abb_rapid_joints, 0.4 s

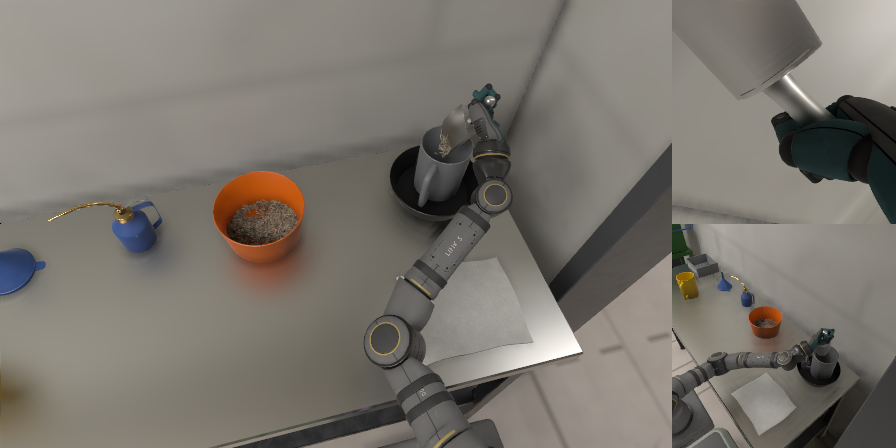R joints -19 105 -115 83 32 -37 19, 684 -256 333, 59 -78 19, 66 61 44, 0, tips 34 70 71, 16 34 53, 3 38 58. Torso joints 567. Camera 75 217 963, 52 -13 -84, -24 -97 0
MoveAbsJ [-18.8,105.2,-115.1,83.2,32.0,-37.0,19.5], vmax, fine, tool0;
g_MoveTo 0.0;
Set_thumb [34.4,69.8,71.1];
Set_index [15.6,34.4,52.7];
Set_middle [2.8,38.4,58.1];
Set_torso [567.3];

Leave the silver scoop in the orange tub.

MoveAbsJ [-18.0,101.5,-116.5,77.6,22.2,-46.5,9.4], vmax, fine, tool0;
Set_thumb [34.0,69.8,71.1];
Set_index [15.8,38.1,50.2];
Set_middle [2.6,40.3,55.4];
